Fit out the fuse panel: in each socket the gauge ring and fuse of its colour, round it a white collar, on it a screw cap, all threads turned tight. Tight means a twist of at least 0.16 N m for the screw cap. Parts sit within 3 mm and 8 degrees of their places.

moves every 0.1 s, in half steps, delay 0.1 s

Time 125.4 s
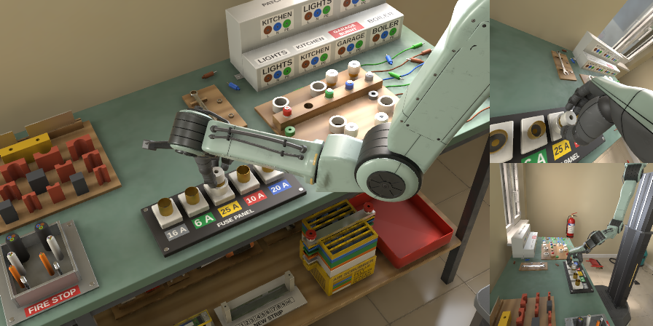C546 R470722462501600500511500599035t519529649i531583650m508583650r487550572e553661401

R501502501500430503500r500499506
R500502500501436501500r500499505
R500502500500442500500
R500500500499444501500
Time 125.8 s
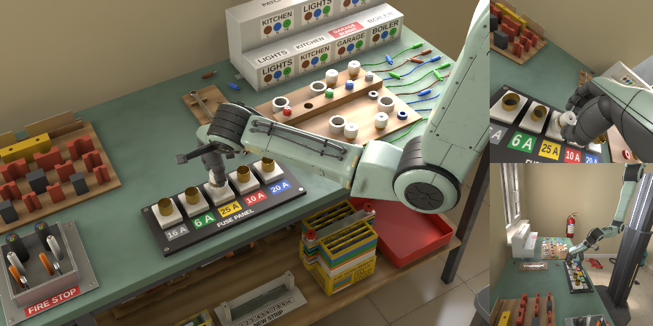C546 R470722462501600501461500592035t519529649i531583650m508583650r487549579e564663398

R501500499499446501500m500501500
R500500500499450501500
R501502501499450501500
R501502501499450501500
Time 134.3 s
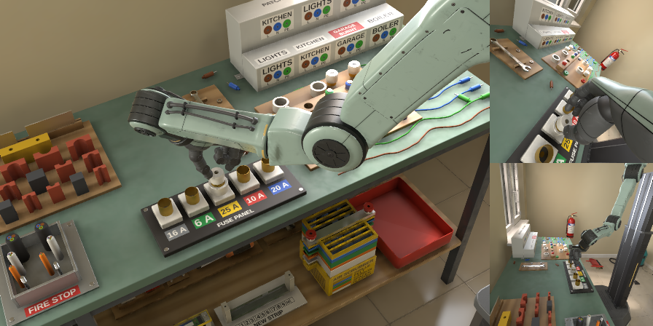C546 R472715463499600500581501558033t515530648i532582650m507582650r487551569e530651410

R555446541501474499500t504498500i499501500r500499506
R574466556501484499500t502500500r500499506
R589486566r500499505
R596496573499502499500r500499504
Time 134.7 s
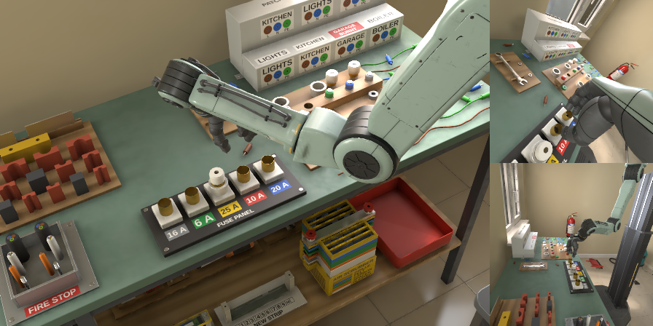C546 R487706475499600500573500568036t519528648i531583650m508584650r487549577e543657410

R599500576500508500500t501501500
R602500576501510499500
R603500574501510499500
R602500576501512499500
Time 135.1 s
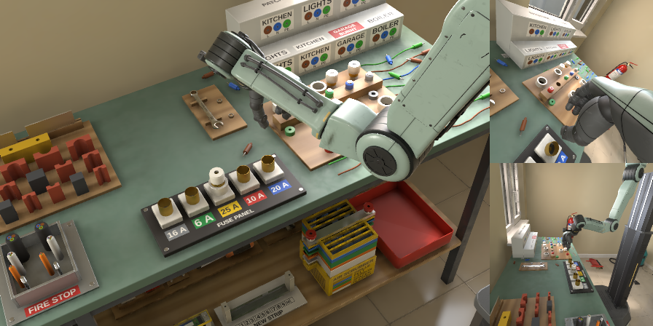C546 R508706492499600499578501563035t519529648i531583650m508584650r487548579e552659413

R600502577501514499500
R600502577501512499500
R600502577503512497500
R600500577503512497500
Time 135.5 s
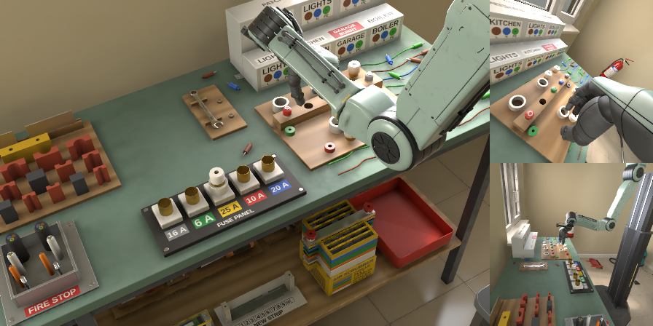C546 R530706510500600499583501555035t519529648i531583650m508584650r487548579e556658419

R602500579501512499500
R602500576503512500500
R602502576503512500500
R596508573501512499500
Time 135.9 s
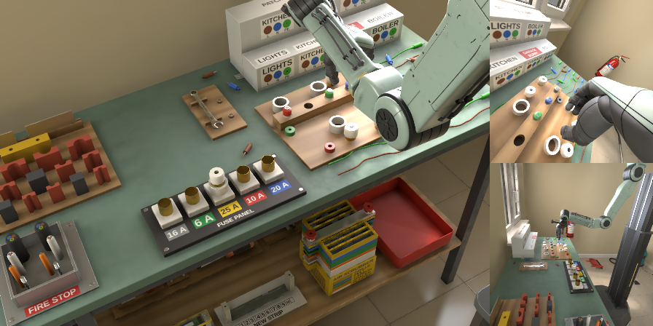C546 R552706527499600499588501548035t519529648i531583650m508584650r487548579e560655429

R587516568501514499500
R570534554501512499500
R552550541501512499500
R532556524503512497500
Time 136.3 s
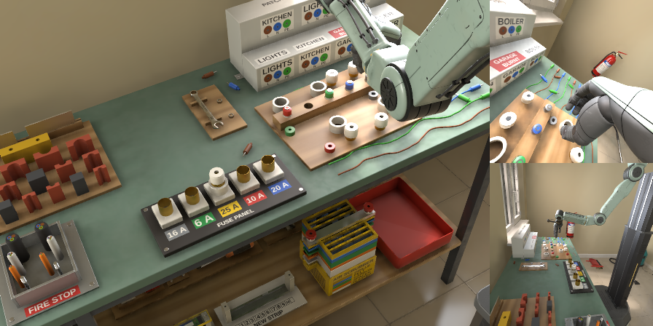C546 R568714539499600499592501539035t519529648i531583650m508584650r487548579e563651441

R515552514504510498500
R506536505503508500500
R501518501
R499506501500502500500
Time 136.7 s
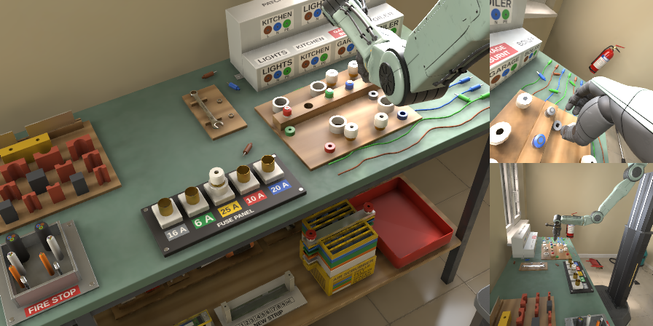C546 R570722541500600500594500534035t519529648i531583650m508584650r487548579e563648444

hold
hold
hold
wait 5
R499508499
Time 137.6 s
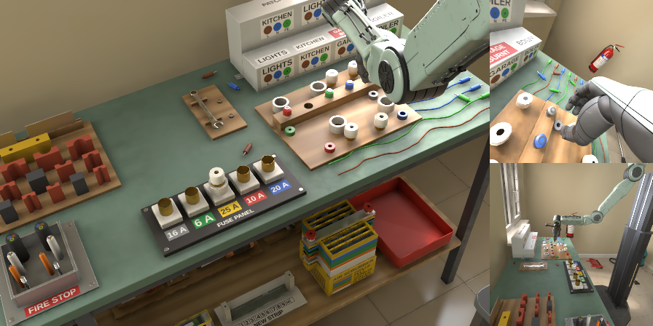C546 R570722541500600500594500533035t519529648i531583650m508584650r487548579e562648445

R499518499t500504499i500498499m500498499
R499530499t500501500i500498500m500499500
R500540500t500501500m500499500
R500546500t501507499i499497500m500497499r500500498
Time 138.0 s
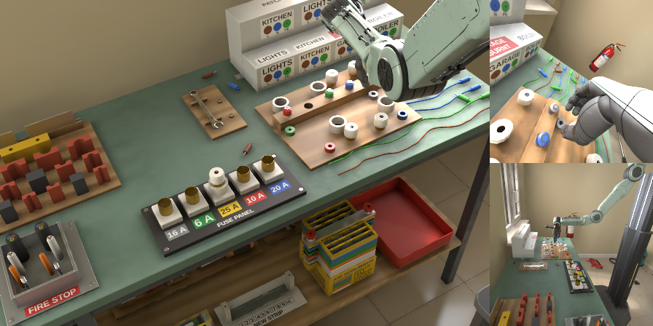C546 R570728541500600500594500533032t519531648i531581650m508582650r487548579e562647447

R500542500t500499500i499500500m500499500r500500501
R500532500t500501500i500499500m500499500r500500501
R499520499t499497501i501501500m500501501
R500508500
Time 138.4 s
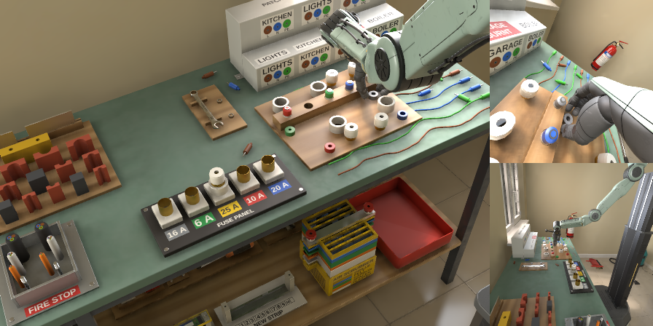C546 R570736541500600500594500533029t520532648i531580650m508581650r487548580e561645450

Ri500501500
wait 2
Rt500502500i500499500m500498500
Rt500505500i500496500m500495500
Rt500505500m500495500
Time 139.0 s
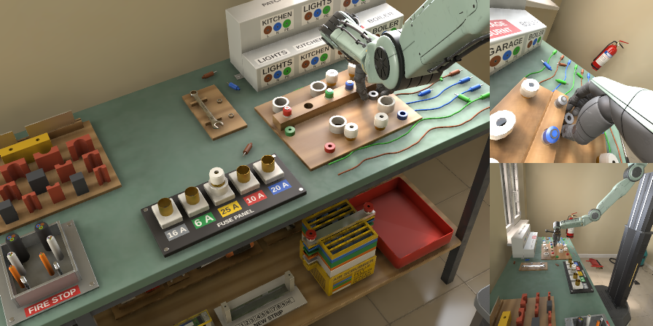C546 R570736541500600500594500533029t519532649i531580650m508580650r487548580e561645450

Rt500505500i500496500m500495500
Rt500504500i500496500m500495500
Rt500504500i500496500m500495500
Rt500501500i500499500m500499500
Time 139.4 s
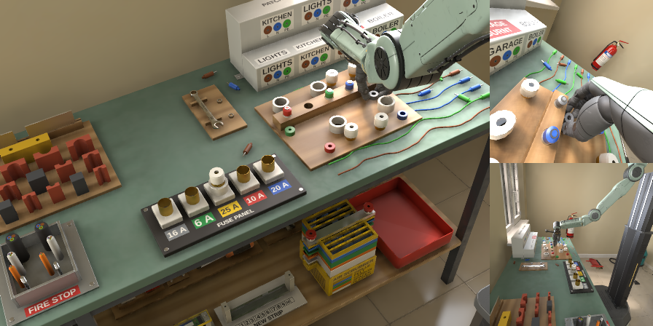C546 R570736541500600500594500533019t519537649i531576650m508575650r487548580e561645450

Rt500505499m500498499r500500499
Rt501509497i499498499m500497498r500500497
Rt501511497i499496499m500495498r500500496
Ri499495498r500500496
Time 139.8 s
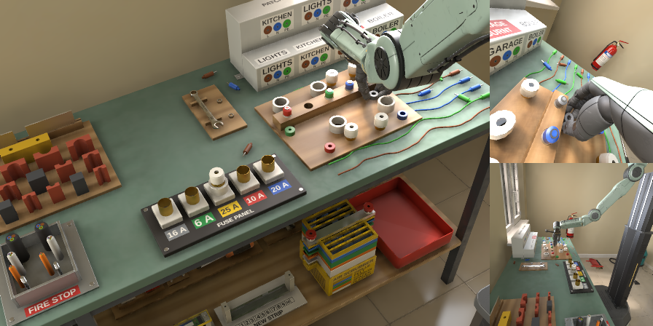C546 R570736541500600500594500533018t520538648i531576650m508574650r487549577e561645450

R500490500i499494499m500494498r500500497
R500478500r500500497
R500462500r500500497
R500450500t500510497r500501497
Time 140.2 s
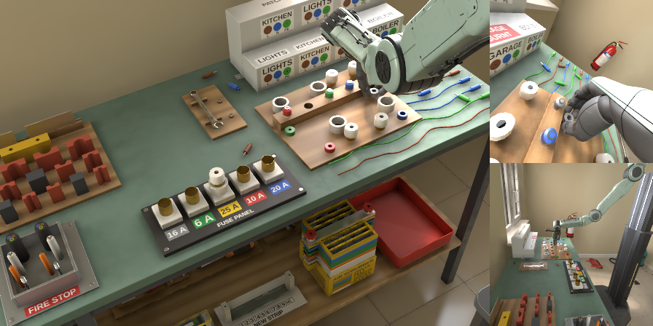C546 R570731541500600500594500533017t520538649i530575650m508574650r487549573e562646447

R500456500r500501497
R500472500
R499488499r500501497
R500496500
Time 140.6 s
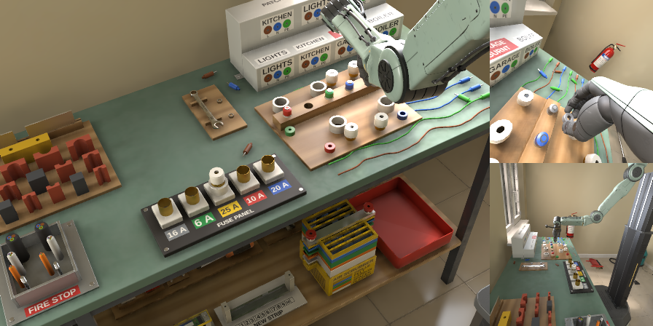C546 R570724541500600500594500533017t520538648i530575650m508574650r487550569e562648445

hold
Rr500502499
hold
R496494499
R490482493500496500500
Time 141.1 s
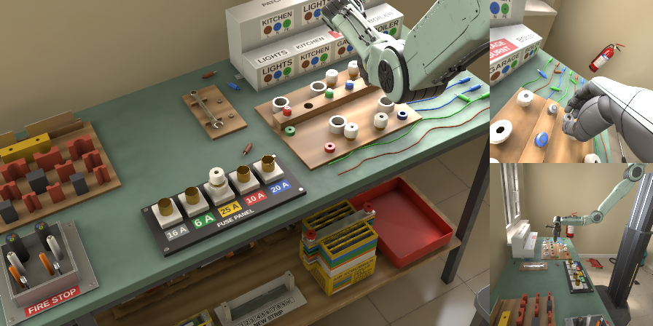C546 R570724541500600500594500533017t520538648i530575650m508574650r487552567e562648445

R475462482500490500500
R459444470500484500500
R442438457500478500500
R428440449500474500500
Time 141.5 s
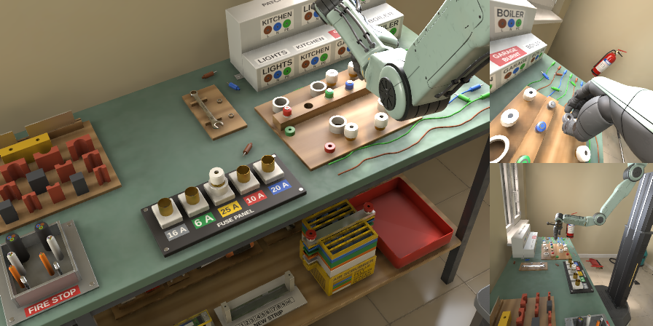C546 R561713535500600500590500544017t520538648i530575650m508574650r487552567e562653435

R413456441500468500500
R400476431499462499500
R394490426497460500500
R393496424499458501500
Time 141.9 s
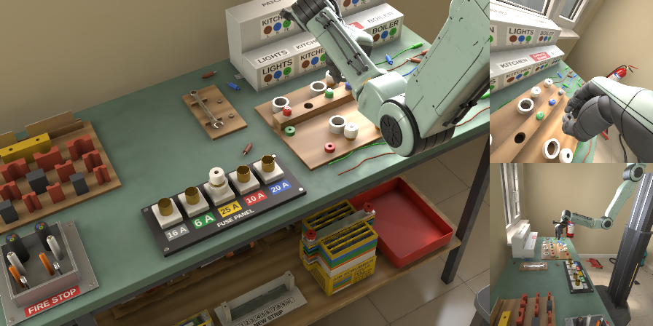C546 R541706520501600500575499566017t520538648i530575650m508574650r487552567e560659420

R391500423499458501500
R390502424499460501500
R390502424499460501500
R390502424499458501500
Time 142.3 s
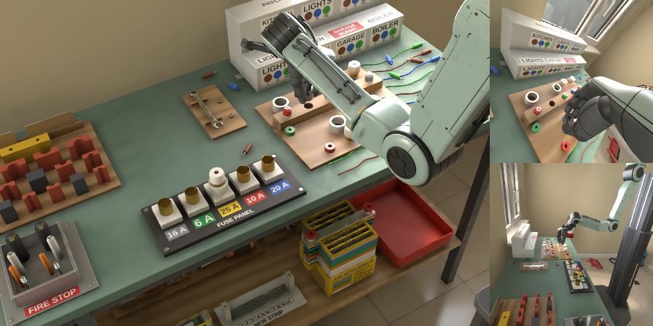C546 R517706502501600501551499586017t520538648i530575650m508574650r487552567e561661409

R393502424499458501500
R393502424499458501500
R390502424497458503500
R390502424497458503500
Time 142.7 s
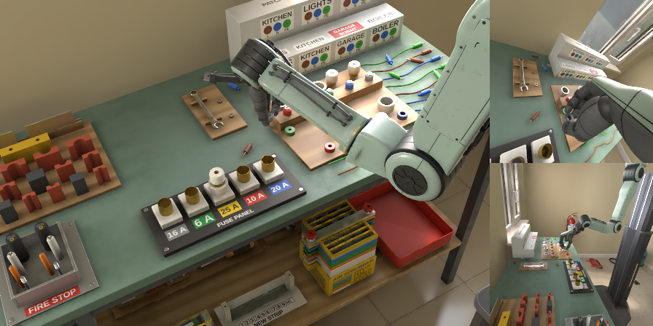C546 R494706485501600501522499598017t520538648i530575650m508574650r487552567e560662404

R390502424499458501500
R391502423499458501500
R391500423499458501500
R390500424499458501500
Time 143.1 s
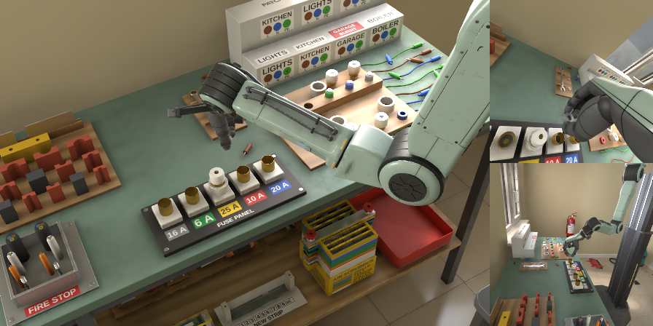C546 R471706468501600501490499600017t520538648i530575650m508574650r487552567e555661402

R391504426497460503500
R397510428497462503500
R410524438499466501500
R429542450499472501500
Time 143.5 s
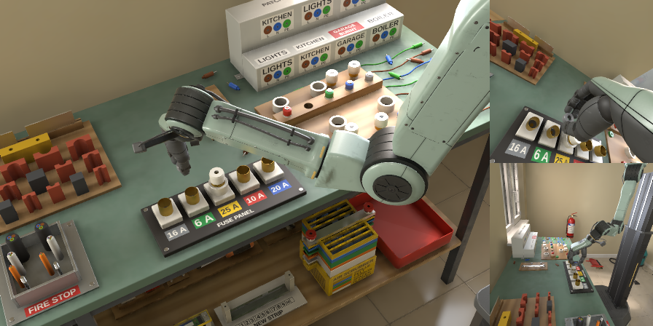C546 R449709453501600501463500593017t520538648i530575650m508574650r487552567e546659401

R451556465499480501500
R470558480499488501500
R485546489
R496528496
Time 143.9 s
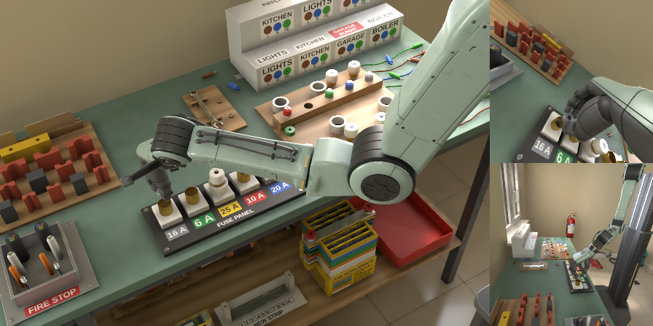C546 R442720447501600500454500589017t520538648i530575650m508574650r487552567e543658401

R500512500
hold
hold
hold
hold
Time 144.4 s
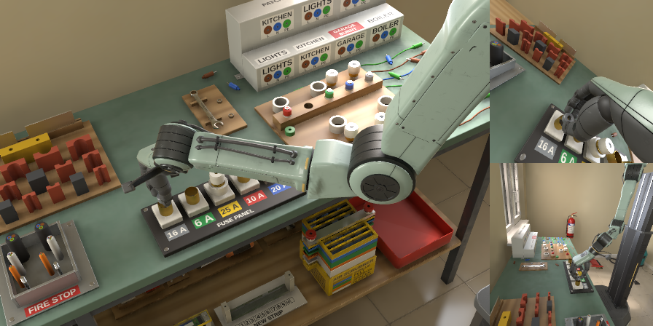C546 R442721447500600500454500589017t520538648i530575650m508574650r487552567e543658401

R499504501
R499508501
R500512500
R500516500
R500514500
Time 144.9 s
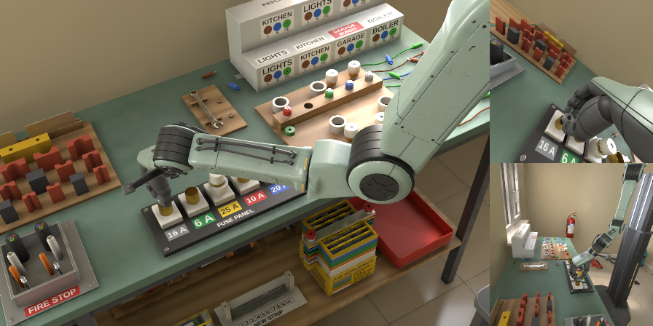C546 R442724447500600500454500589017t520538648i530575650m508574650r487552567e542658401

R500508500
R500504500
hold
hold
hold
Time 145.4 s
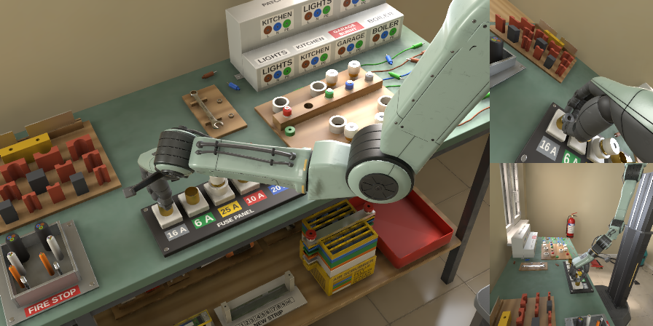C546 R442725447500600500454500589017t519538648i530574650m508573650r487552567e542658401

hold
Rt500505499i500498499m500498499
Rt500501500i500501500m500499500
Rt500499500m500501500
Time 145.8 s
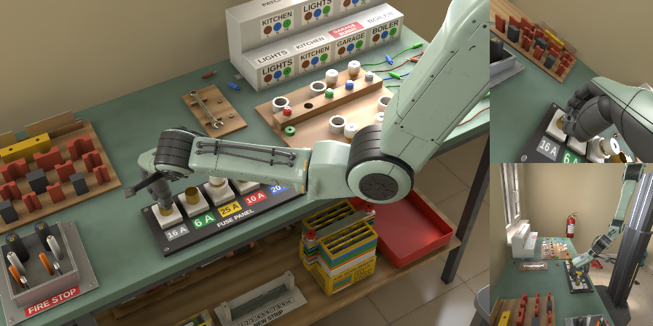C546 R442725447500600500454500589018t519537649i531575650m508573649r487552567e542658401

Ri500501500
Rt500500499i500501500m500502500
Rt500500499i500502500m500503501
R500496500t500496500i500505500m500507501r500500501
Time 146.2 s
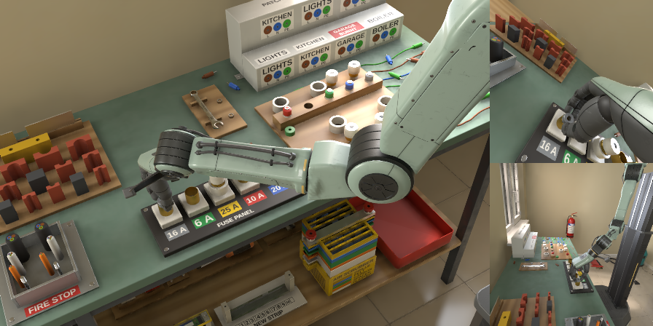C546 R442725447500600500454500589021t519535648i530576650m508574649r487552567e542658401

R503484503t500495500i500505500m500509501r500498505
R510462507t500497500i500503500m500505500r500499506
R520440513m500501500r500499506
R539430531m500499500r500499506
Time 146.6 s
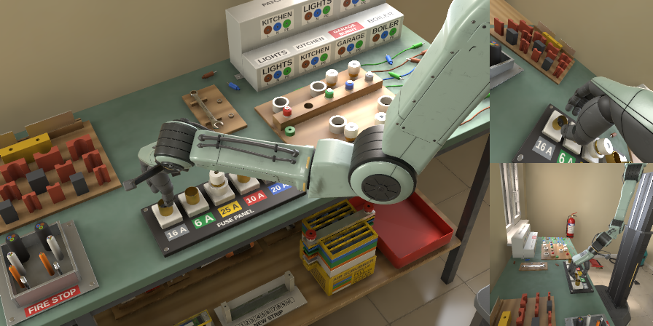C546 R444717449500600500454500589031t519531648i530581650m508582650r487551573e545659401

R560434548r500498505
R577454561r500498504
R592476572
R600492580500502500500
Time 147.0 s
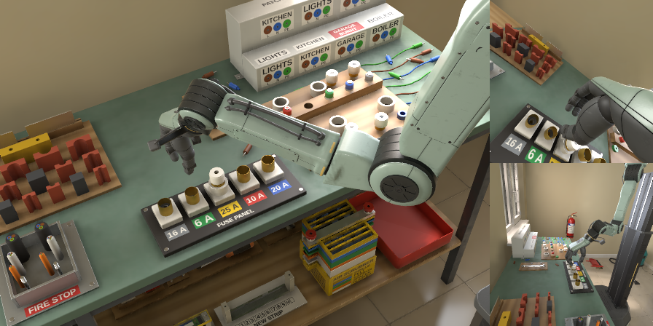C546 R460706462500600500454500589031t519531648i530581650m508581650r487548579e555661401

R602498581r500500501
R603500580
R603500580501502499500
R602502581
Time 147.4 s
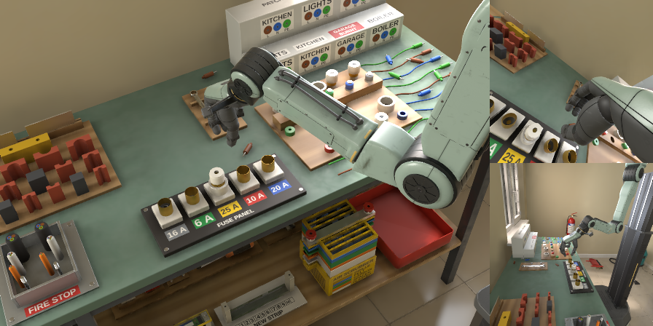C546 R482706480499600500455500589031t519531648i530581650m508581650r487548580e565663401

R600502580
R602500579501502499500
R602500581
R602500581501502499500
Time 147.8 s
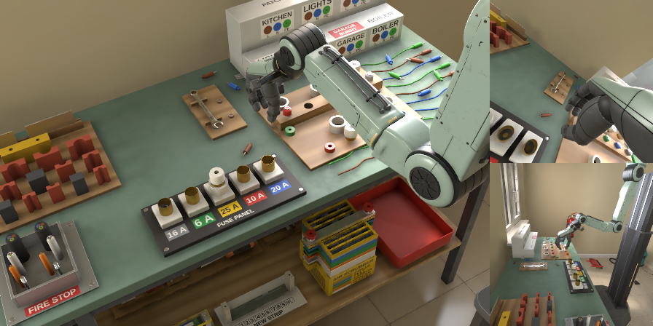C546 R504706499499600500455500589031t519531648i530581650m508581650r487548580e568663403

R602500581
R600500580
R600498580501502499500
R602500579
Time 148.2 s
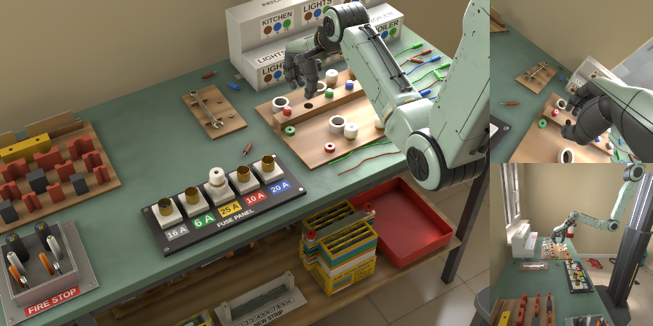C546 R527706517499600500456500590031t519531648i530581650m508581650r487548580e569662411

R603500580501502499500
R602500581
R600500580501502499500
R597504577
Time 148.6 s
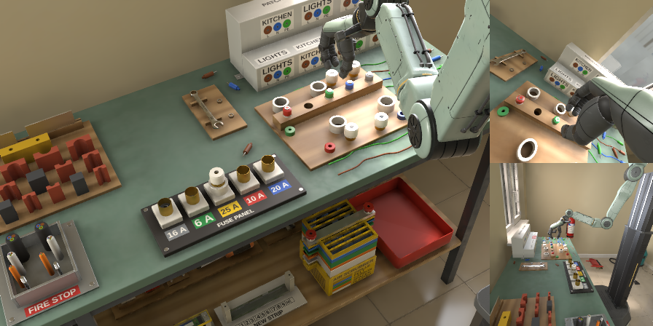C546 R549707535499600500457500590031t519531648i530581650m508581650r487548580e573658425

R592512572
R576530560
R557548545501502499500
R535556527
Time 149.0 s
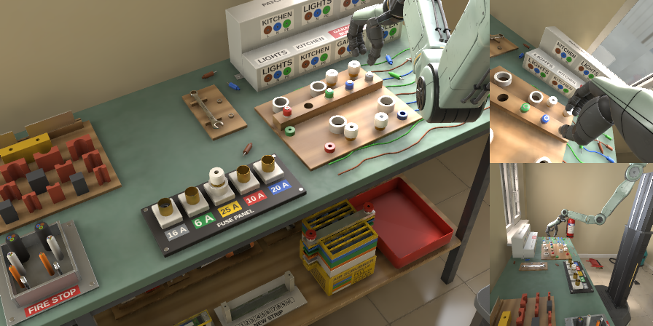C546 R566713549500600499457500590031t519531648i530581650m508581650r487548580e578652439

R517554514
R504538504
R500520500
R499508499
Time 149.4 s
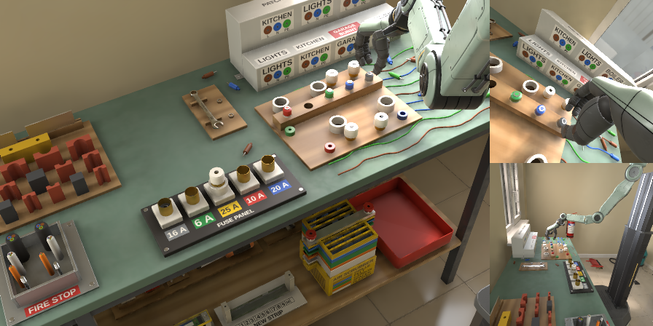C546 R569721551500600500458500591031t519531648i530581650m508581650r487548580e579651442

hold
hold
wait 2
R499506499t500502501i500498500m500498500
R499514499t500503500r500500499
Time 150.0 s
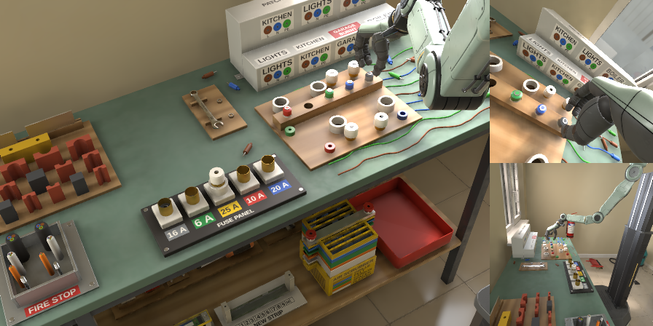C546 R568722551500600500458500591030t519531648i530581650m508581650r487548580e579651441

R499524499t500501500i500499500r499500500
R500530500r499500500
R500526500r500500501
R500518500r501500500
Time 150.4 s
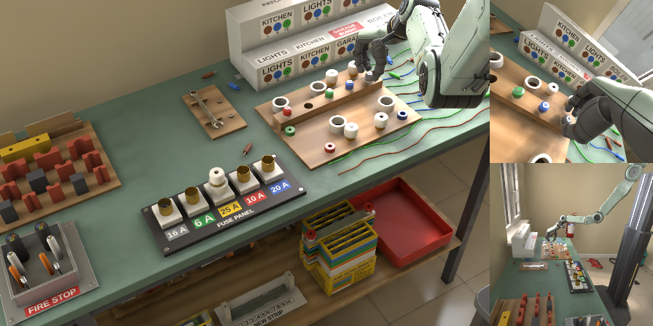C546 R568728551500600500458500591027t519533648i530579650m508579650r486548580e579650443

hold
hold
hold
hold
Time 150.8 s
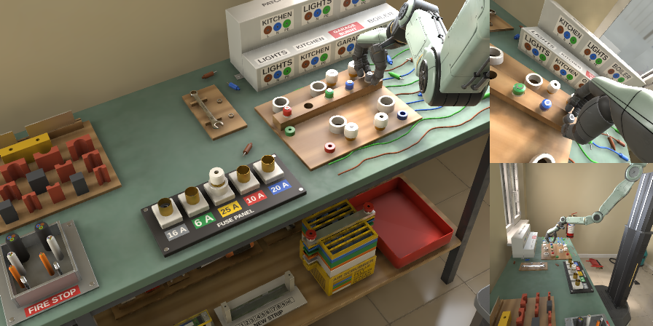C546 R568729551500600500458500591027t519533648i530579650m508579650r487548580e579650443

Rt500503500i500496500m500496500
Rt500504500i500494500m500495500
Rt500504500i500494500m500495500
Rt500504500i500494500m500495500
Rt500504500i500494500m500495500
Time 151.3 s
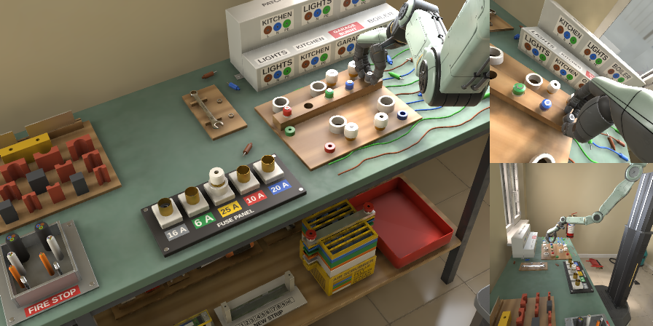C546 R568729551500600500458500591018t520536649i531573650m508574650r487548580e579650443

Rt500499500i500494500m500498500
Rt500503499i500498499m500498499
Rt501507498i499497498m500497498r500500497
Rt501510498i499497498r500500496
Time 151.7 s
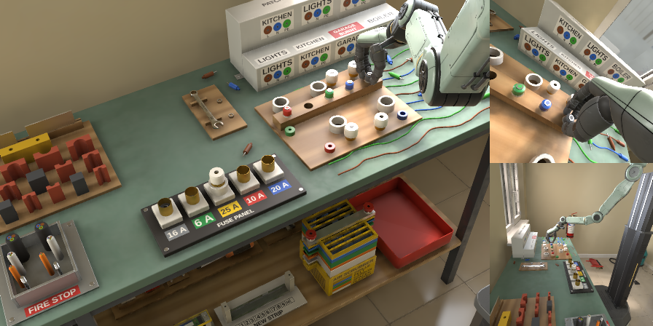C546 R568729551500600500458500591015t519537649i531570651m508572650r487548580e579650443

R500500500t501507499i499497499
R500496500t501507499i499496499m500497499r500500496
R500488500
R500474500t500507498r500500497
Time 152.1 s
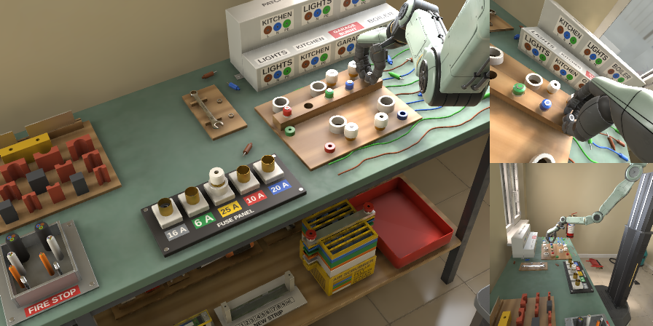C546 R568729551500600500458500591014t520538649i531571650m509572650r487548574e579650442

R500460500r500501497
R500458500
R499468499t501507498m499496498r500501497
R499482499t501508498
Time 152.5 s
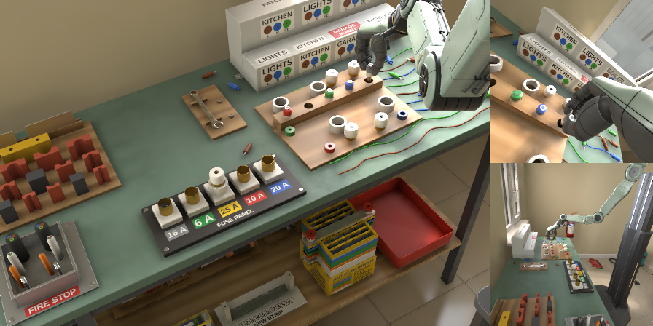C546 R568721551500600500458500591014t519538649i531571650m509572650r487549571e579651441

Ri499495498r499501498
Rr499501498
Rr500502498
hold
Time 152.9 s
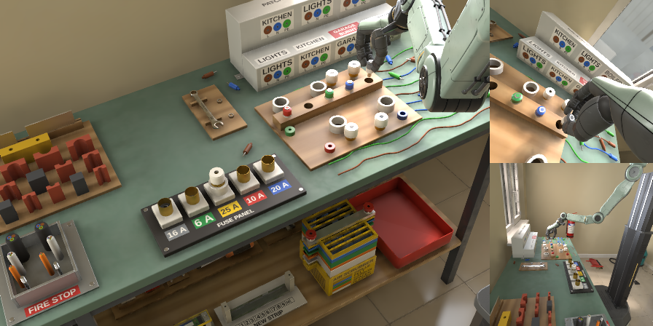C546 R568719551500600500458500591014t519538649i531570650m508571650r486551568e579651441

R500496500
R500490500
R491474495
R481450485
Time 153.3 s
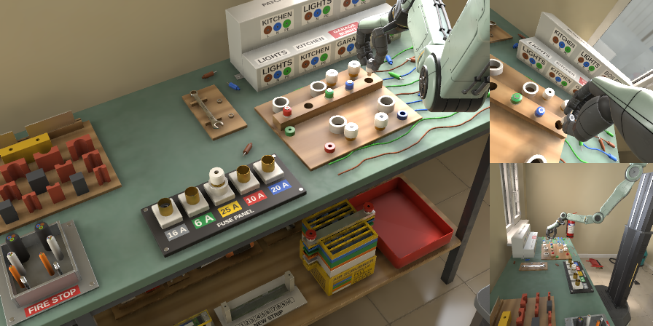C546 R568717551500600500458500591014t519538649i530570650m508571649r487552567e579652440

R465434473
R446428455t501510498m500496499
R424438440t501510497
R410460429i499495498
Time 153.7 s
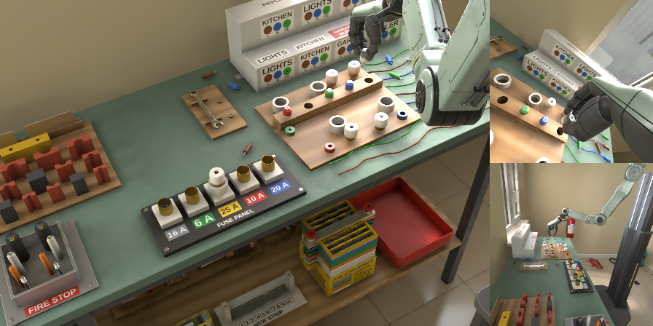C546 R559703543500600501458499591014t519538649i531570650m508572650r487552567e575656430

R403480423497498500500m500495498
R400494420
R397500420499498501500
R397502420
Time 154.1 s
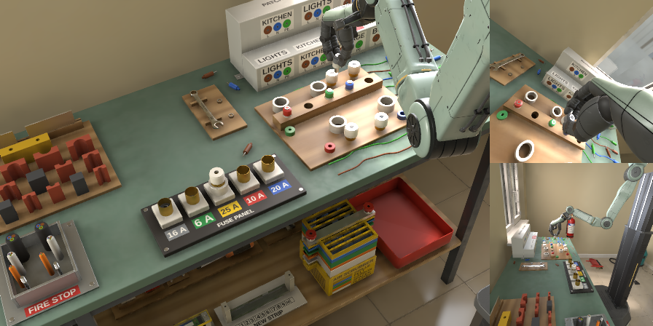C546 R538699526501600500457500590013t519539648i531571650m508572650r487552567e570661416

R398502419
R400502420499498501500
R400500420
R398500421499498501500
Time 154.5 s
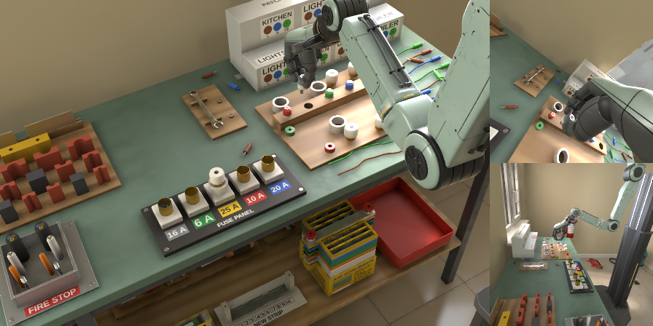C546 R515699508500600501456500590013t519539648i531571650m508572650r487552567e568662406

R398500421
R400500423499498501500
R400500420
R400500420
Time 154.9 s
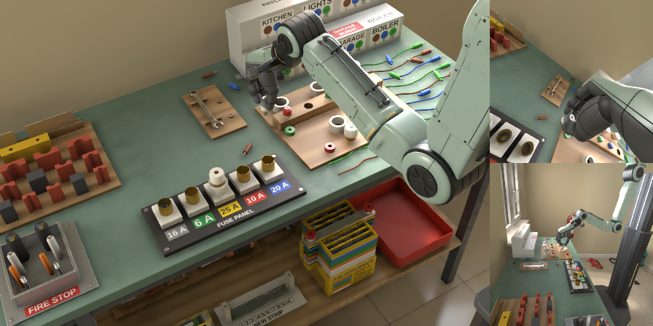C546 R493699490500600500456500590013t519539648i531571650m508572650r487552567e566663402

R400500420499498501500
R398500421
R400500423
R400500423499498501500
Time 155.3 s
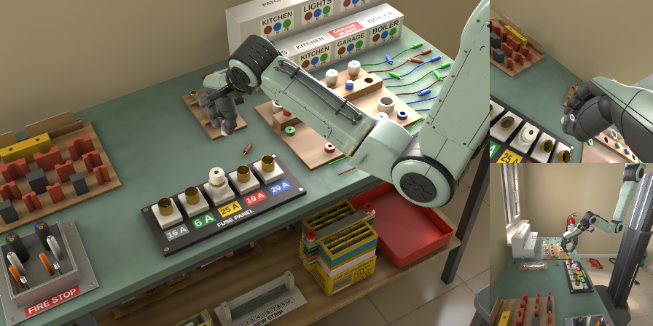C546 R471699471500600500455500589013t519539648i531571650m508572650r487552567e559662402

R403502423
R405504425
R417516436500498500500
R435536450
